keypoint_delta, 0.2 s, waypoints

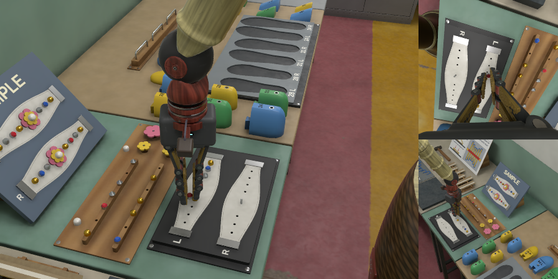R -37 591 604, -1 100 0, -100 -1 -3, 9. Camera 651, 0 62 79, 100 0 0

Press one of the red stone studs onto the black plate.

R504501500491500501509500501
